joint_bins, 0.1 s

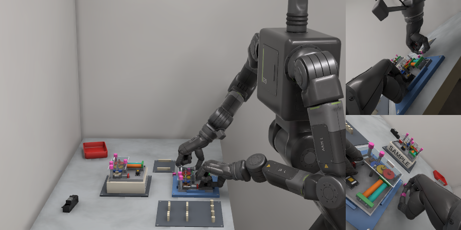R joints 0 55 -53 130 -9 -66 73, 284 -209 14, 7 1 -100, 100 0 7, 1, tips 19 35 106, 18 57 108, 7 45 63, -10 42 56, -22 42 51. L joints -11 20 -59 111 -58 -31 57, 264 -64 21, 53 -26 -81, -63 52 -58, 0, tips 21 -44 81, 17 -49 125, 6 -44 74, -10 -40 66, -22 -39 59. Torso joints 357. Base. Camera 615 1689 762, -14 -95 -27, -99 14 0

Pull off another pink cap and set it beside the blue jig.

127 127 128 126 127 130 128 0 128 120 134 126 136 134 128 128 128 128 128 128 128 128 128 128 128 128 128 128 128 128 0 128 128 128 128 128 128 128 128 128 128 128 128 128 128 128 128 128 128 128
